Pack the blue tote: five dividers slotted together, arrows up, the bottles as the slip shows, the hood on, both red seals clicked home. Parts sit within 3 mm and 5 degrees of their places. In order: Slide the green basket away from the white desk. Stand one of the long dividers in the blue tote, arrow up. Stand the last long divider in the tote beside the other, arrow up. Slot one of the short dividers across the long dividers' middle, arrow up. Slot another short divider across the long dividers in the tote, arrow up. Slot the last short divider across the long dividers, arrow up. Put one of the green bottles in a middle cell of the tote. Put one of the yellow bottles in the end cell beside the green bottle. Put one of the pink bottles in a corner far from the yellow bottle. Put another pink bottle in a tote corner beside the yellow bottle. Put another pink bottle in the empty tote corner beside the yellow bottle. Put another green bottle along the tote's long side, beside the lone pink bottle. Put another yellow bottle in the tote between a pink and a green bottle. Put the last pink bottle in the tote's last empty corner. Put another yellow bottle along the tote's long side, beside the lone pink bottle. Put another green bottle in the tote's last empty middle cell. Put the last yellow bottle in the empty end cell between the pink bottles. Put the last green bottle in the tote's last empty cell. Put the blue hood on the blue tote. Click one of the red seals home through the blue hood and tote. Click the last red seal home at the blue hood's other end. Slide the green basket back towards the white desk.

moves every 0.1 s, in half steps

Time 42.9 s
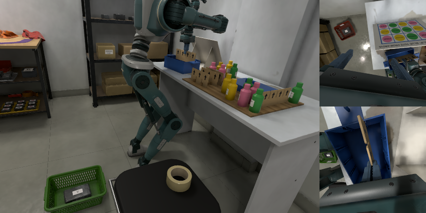C525 R561563617501600499582500558003e591506550 L577505687500600500507500400110e502460690

R500538500
R500550500
R498556501
R500552500500500500517
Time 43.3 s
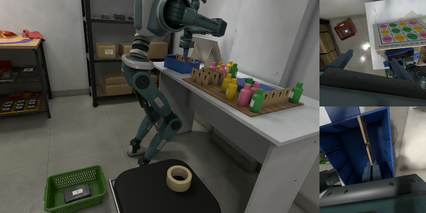C525 R561573617501600499582500558003e591511550 L577505687500600500507500400110e502460690

R500534500
hold
hold
hold
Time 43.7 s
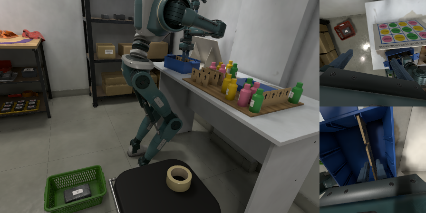C525 R561576617501600499582500558020e590513550 L577505687500600500507500400110e502460690

hold
R500466500
R502430495500502500500
R514410475500508500500
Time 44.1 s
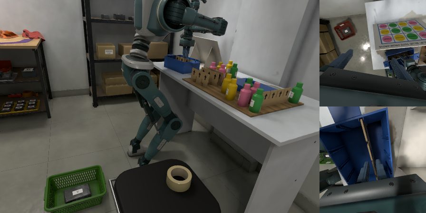C525 R561567616501600499582500557020e591509549 L577505687500600500507500400110e503460690

R528412450500516500516
R545442421500524500500
R554476400500530500500
R561496390498534501500
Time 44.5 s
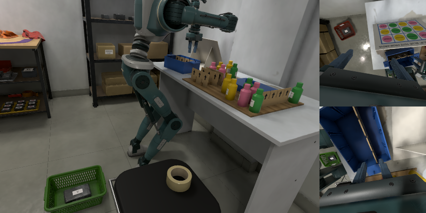C525 R570556599501600500591499541036e598503533 L577505687500600500507500400110e502460690

R561498388498534501500
R561500386498534501500
R561502386498534501500
R561502388498534501500
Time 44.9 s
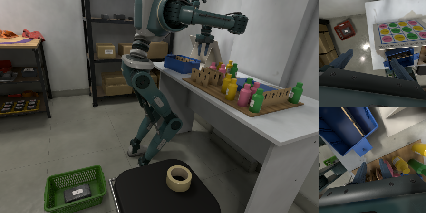C525 R583556576500600500599500517036e600503506 L577505687500600500507500400110e502460690

R562502389497534499500
R562500389499534498500
R561500388500534500500
R561500388498534501500
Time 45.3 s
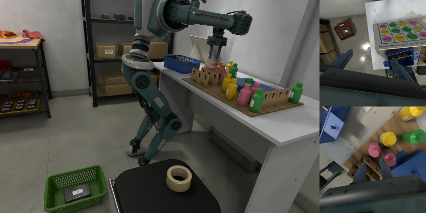C525 R596556552500600500600500492036e593502480 L577505687500600500507500400110e502460690

R560502388498534501500
R561500390499534498500
R561500390499534498500
R561500390498534501500
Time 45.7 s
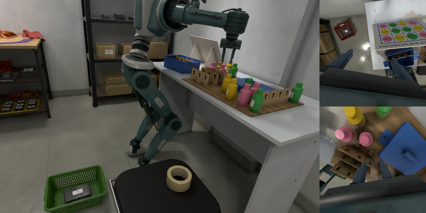C525 R609556529500600500595500468036e580500462 L577505687500600500507500400110e502460690

R561500388498534501500
R561498388500534500500
R560498388499534498500
R561500390499534498500
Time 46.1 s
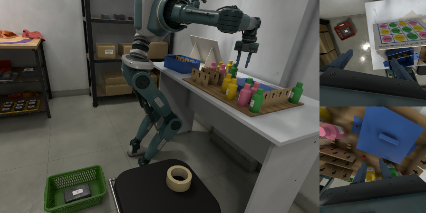C525 R622556506500600500584500445036e570499453 L577505687500600500507500400110e502460690

R562500389500534500500
R562500389500534500500e487490489
R561500390499534498500
R561498390499534498500
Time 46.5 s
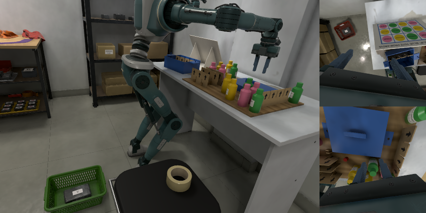C525 R635555482500600501568500426036e567498450 L577505687500600500507500400110e502460690

R560500388498534501500
R561502390498532501500
R560502397499530498500
R548500415499526498500
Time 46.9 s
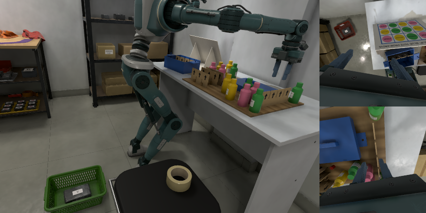C525 R647556460500600501549501413036e571498454 L577505687500600500507500400110e502460690

R535500437497520499500
R521500467497510499500
hold
R503498501499500498500
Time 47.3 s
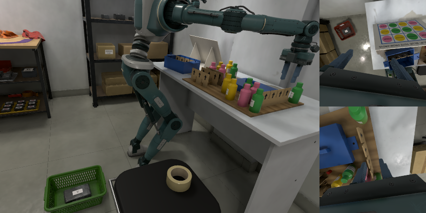C525 R650556453500600500543500410036e576499457 L577505687500600500507500400110e502460690

hold
R500504504500500500486
R492526515
R485550528
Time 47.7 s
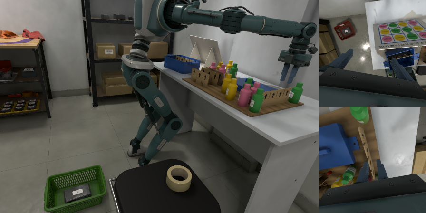C525 R649559456500600500543500410022e575499457 L577505687500600500507500400110e502460690

R484562526
R489564519
R494560510
R498552505500500500478
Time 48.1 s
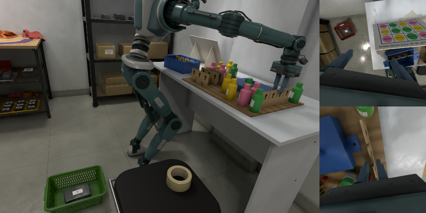C525 R647570459500600500543500410022e574503456 L577505687500600500507500400110e503460690

R500532500
R500514500
hold
hold
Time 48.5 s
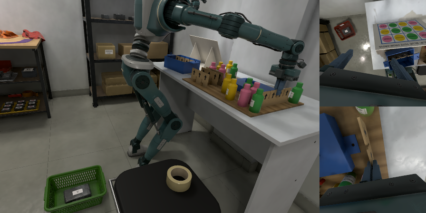C525 R647575459500600500543500410003e574504457 L577505687500600500507500400110e503460690

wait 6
R498500501
hold
hold
hold
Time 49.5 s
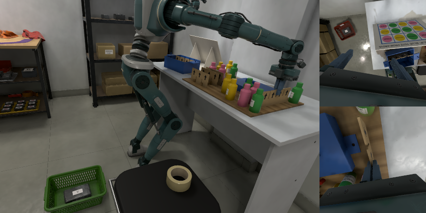C525 R647575459500600500543500410003e574504456 L577505687500600500507500400110e502460690

R501468497
R500430500
R497396504502498499500
R493386513500496500500e489466488
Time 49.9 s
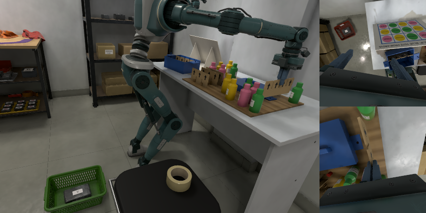C525 R647559460501600500544500410003e572501455 L577505687500600500507500400110e503460690

R483388529500488500500e486468487
R471400553500480500500e486476487
R456426576500472500500e482486487
R446454595501466502500e483492489
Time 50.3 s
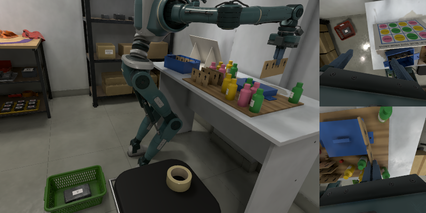C525 R640541472501600500557499418003e569495451 L577505687500600500507500400110e503460690

R439482605501462502500e486496491
R439498610501460502500
R438506611501460502500
R439508612501460502500
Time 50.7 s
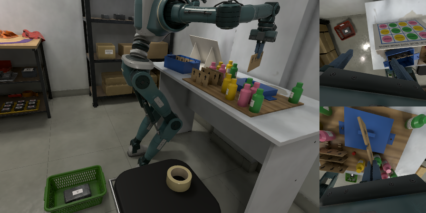C525 R627540494501600500578499437003e567495450 L577505687500600500507500400110e503460690

R439508612501460502500
R439508612501460502500
R438506611501460502500e534498527 Le502500499
R438506611503460501500e542496534
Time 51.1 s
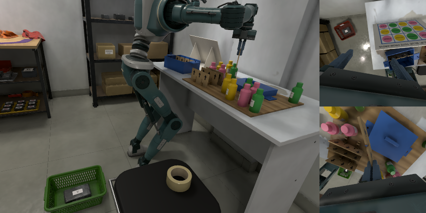C525 R614541517501600499593499462003e572495454 L577505687500600500507500400110e503460690

R438506611503460501500e549500542
R438506611501460502500e555502555
R439506610500460500500e561502566
R439504610500460500500e562502576
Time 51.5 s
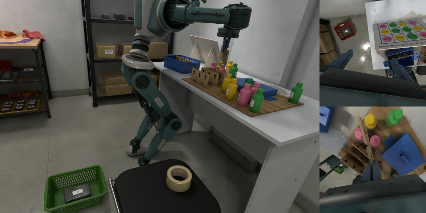C525 R601542540501600499600499491003e584495466 L577505687500600500507500400110e502460690

R439504608503460501500e560502586
R439504608503462501500e556500595
R439506608501462502500
R439504608500460500500
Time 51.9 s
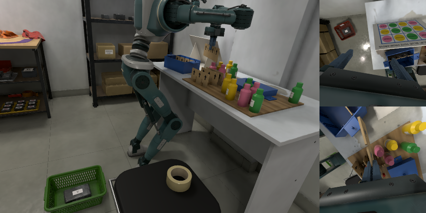C525 R588543563500600500598500519003e595496486 L577505686500600500507500400110e503460690

R439504608500460500500
R439504608503462501500
R440504607503462501500
R442504602503462501500
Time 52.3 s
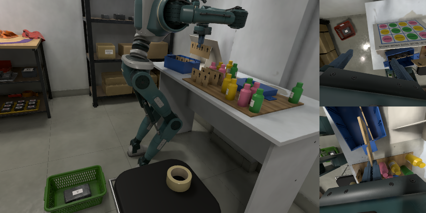C525 R577544583500600500590500543003e601496512 L577505687500600500507500400110e503460690

R452504585500470500500
R465502563500478500500
R483500533502488499500
R494500510
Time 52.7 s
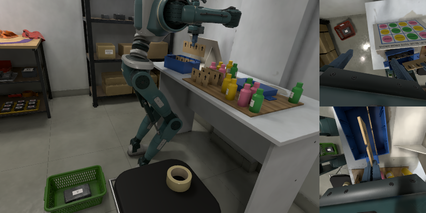C525 R569545597501600500582499558003e599496529 L577505687500600500507500400110e503460690

hold
hold
B499501500
B496505500
B491512499
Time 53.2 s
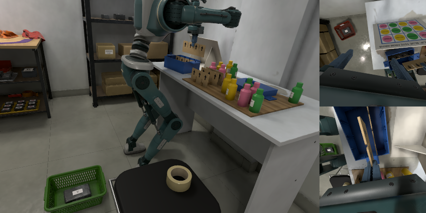C525 R569545597501600500582499558003e599496529 L577505687500600500507500400110e502460690

B485520498
B480527497
B477531497
B477531497
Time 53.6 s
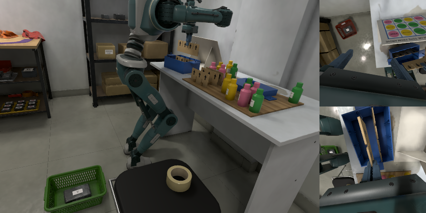C525 R558545604501600500582499557003e588496535 L567505693500600500507500400110e492460697

B480527497
B485521498
B490513499
hold
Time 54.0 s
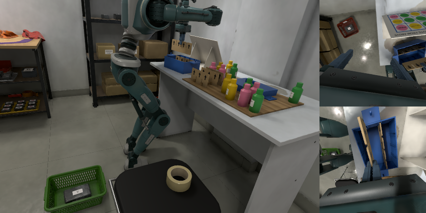C525 R549545610501600500582499557003e578496541 L558505700501600500506500400110e483460704

R502500499
hold
hold
hold
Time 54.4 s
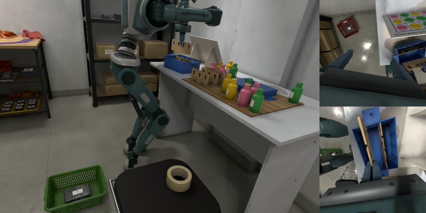C525 R549545610501600500583499556003e578496541 L558505699500600500506500400110e483460704

hold
hold
R500526500
R501552502497498499500
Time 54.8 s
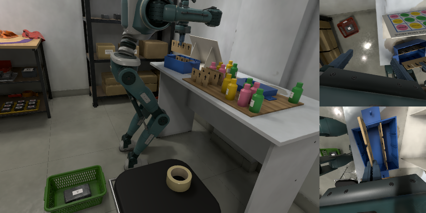C525 R549548610501600500582499557003e578497541 L558505700500600500506500400110e483460704

R500560500
R501548502
R500536500
R500528500
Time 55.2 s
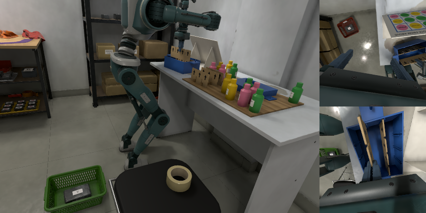C525 R549558610501600499582500557003e578503542 L558505700500600500506500400110e483460704

R500524500
R500524500
R500524500
R500526500
